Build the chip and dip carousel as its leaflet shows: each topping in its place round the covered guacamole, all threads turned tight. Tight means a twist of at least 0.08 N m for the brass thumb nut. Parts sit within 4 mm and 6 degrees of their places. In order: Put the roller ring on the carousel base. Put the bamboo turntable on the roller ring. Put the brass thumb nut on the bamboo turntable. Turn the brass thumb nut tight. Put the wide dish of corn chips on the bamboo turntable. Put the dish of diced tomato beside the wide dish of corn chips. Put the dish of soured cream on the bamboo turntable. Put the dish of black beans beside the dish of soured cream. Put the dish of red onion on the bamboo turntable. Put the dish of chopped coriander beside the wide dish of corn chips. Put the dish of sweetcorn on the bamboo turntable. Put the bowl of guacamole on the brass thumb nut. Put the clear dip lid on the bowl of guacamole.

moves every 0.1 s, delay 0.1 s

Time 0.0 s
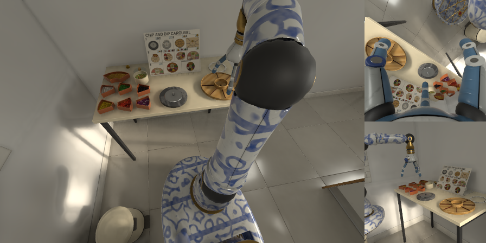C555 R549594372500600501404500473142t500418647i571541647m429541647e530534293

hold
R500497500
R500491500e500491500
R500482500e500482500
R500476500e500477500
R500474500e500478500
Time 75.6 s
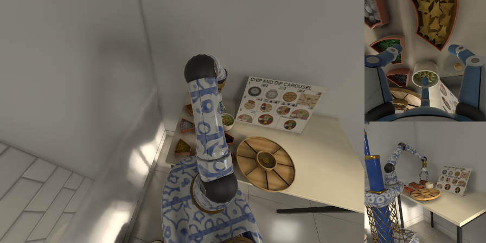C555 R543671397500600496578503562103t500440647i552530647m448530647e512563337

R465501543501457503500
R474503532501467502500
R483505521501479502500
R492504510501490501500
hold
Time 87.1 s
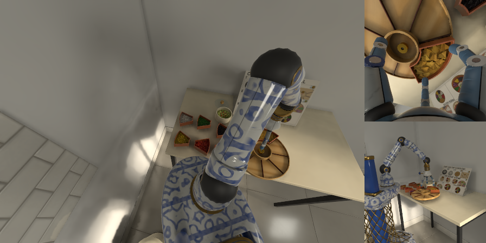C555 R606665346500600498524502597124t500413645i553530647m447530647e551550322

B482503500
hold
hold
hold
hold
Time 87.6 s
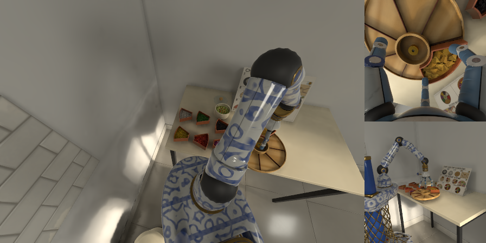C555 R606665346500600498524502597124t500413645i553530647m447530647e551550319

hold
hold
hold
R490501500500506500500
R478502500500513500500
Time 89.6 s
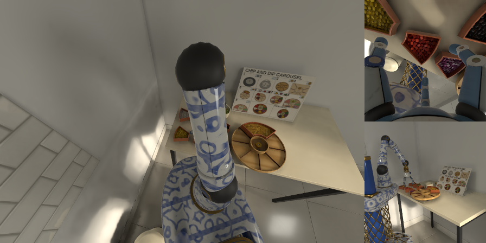C555 R532673347497600501597504478124t500413645i553530647m447530647e507542310

hold
R501511501500501500500
R501523501
R502529502500501501500
R501528501500501501500
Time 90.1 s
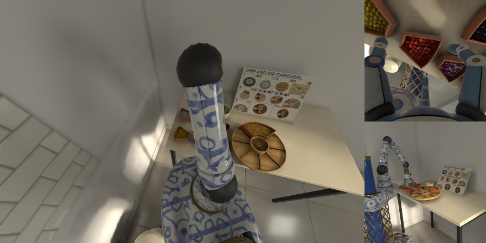C555 R533679347496600501597504477123t500413645i553530647m447530647e508545315

R501522500
R500515500
R500507500
hold
hold
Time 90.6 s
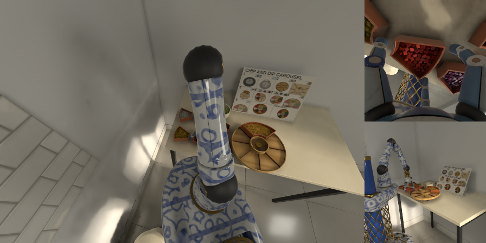C555 R533688348496600501597504476123t500413645i553530647m447530647e511551324

hold
Rt500502500i488493501m512493501
Ri488493500
Rt500502500i488493500m512493500
Rt500504501i492496499m508495499
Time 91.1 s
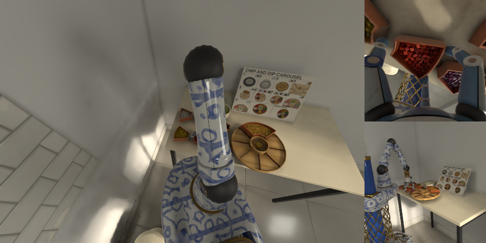C555 R533688348496600501597505476108t500415645i544525647m456525648e511550324

Rt500505502m505497499
Rt500506501m504498499
Rt500506501m505498499
Rt500506500m505497499
Rt500508501m505497499
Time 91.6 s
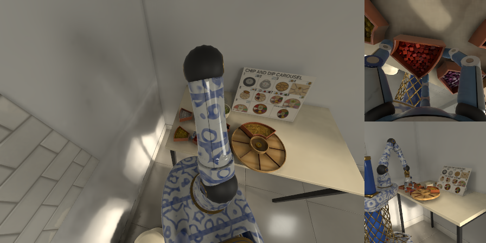C555 R533687348496600501597505476094t500422647i538522646m463522646e511550324

Rt500510501m504497500
Ri498498501m503496501
Ri498497501m501495501
R500498500i497495501m500493501
R500489500i496493500m499492500
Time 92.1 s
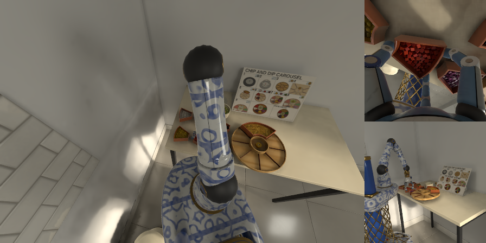C555 R533687348496600501597504476092t500426646i538523647m463523647e511550324

R501477500500499500500i495492499m498490499
R504461500500493500500
R510452501500485500500
R519458503500472499500
R527471504501459498500
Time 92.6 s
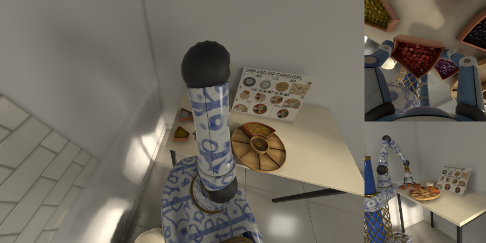C555 R536670348496600501600505491092t500424646i535522647m460519647e510542312

R531485505501453498500
R533492505500452498500
R533497505500452498500
R531499505500452498500
R531499505500452499500
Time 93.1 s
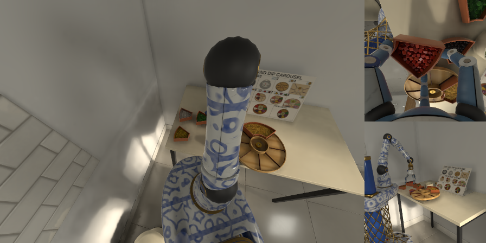C555 R552665350499600500573501569092t500424646i535522647m460519647e520539308

R531499505500452499500
R532500504500452499500
R531500504499453499500
R531499505499453498500
R531499505499452499500e517505507
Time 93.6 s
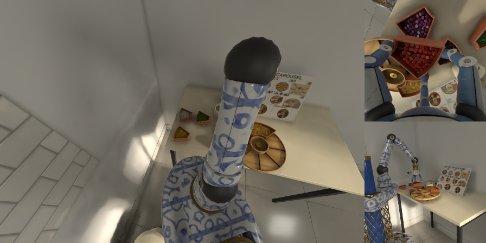C555 R568665352501600499495501600092t500424645i535522647m460519647e531541312

R531499504498452499500e518506506
R530499504498453499500e519506505
R526499504499460499500e517504502
R520499503499469499500e514503502
R511499502499483499500e508502501
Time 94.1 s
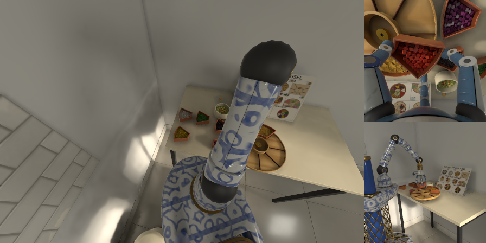C555 R583665355504600499425503566092t500424645i535522647m460519647e541544314

R504499500
hold
hold
R497509500501499501500
R494519499502498502500
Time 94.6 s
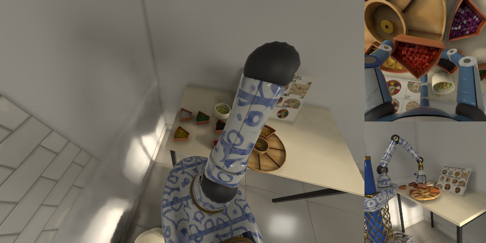C555 R585665355504600499419504558092t500424645i535522647m460519647e543544314

R496524499501498502500
R498522499
R500518500
R500513500
R500506500
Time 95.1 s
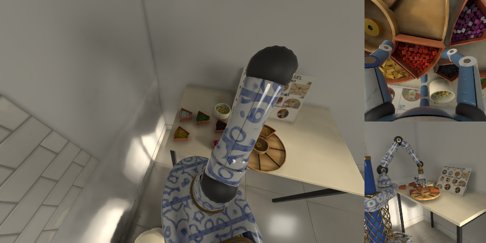C555 R584676355502600500417502556092t500424645i535522647m460519647e547548319

hold
hold
hold
R500500500
Rt500501502i512507500m488507500
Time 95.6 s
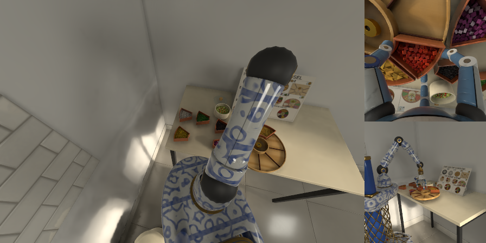C555 R584677355502600500417502556092t500424645i535522647m460519647e548549320

Rt500506504
Rt500508504i512507500m488507500
Rt500508504i512507499m488507499
Rt500504503i508504500m494504500
Rt500499501i504502500m498501500
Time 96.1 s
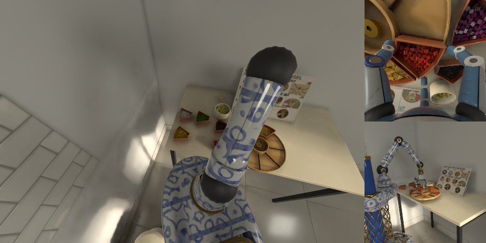C555 R584677355502600500417502556113t500426649i550530647m445528647e548549320

Rt500492497
Rt500483493i499500500m502499500
Rt500483492
Rm501500500
Rt500497499i501500500m501502500
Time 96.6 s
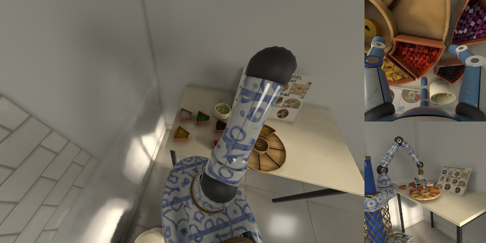C555 R584677355502600500417502556127t500408642i552531647m445528647e548549320

Rt500503502
Rt500506503m501502499
R497495501
R492487504500499500500t500504501i501500499
R479485511500496500500t500502501
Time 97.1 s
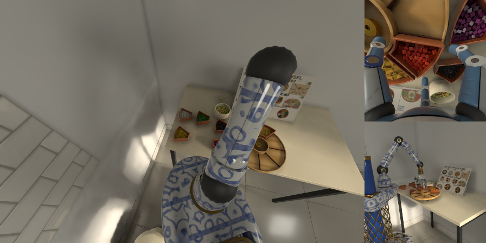C555 R583676355502600500417502556124t500412644i553531647m447530647e548549320

R462491520500493500500
R446497528500491500500
R439499532500490499500
R437500533500490499500
R436500533499490500500
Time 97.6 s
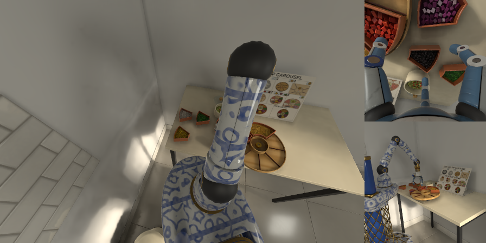C555 R559673368503600500410503544124t500413645i553531646m447530646e536547321

R437500533499490500500
R437500533500489500500e469511512
R437500533500489500500e469513513
R436500533500490500500e471515513
R438500532500490500500e473516514
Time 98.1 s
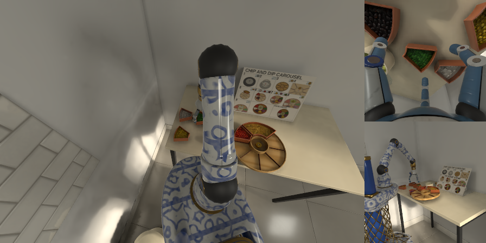C555 R526672385504600499404504526124t500413645i553531646m447530646e520551327

R442500531500490501500e475518514
R451500526501492501500
R465501518501494500500
R480500510
R492500505
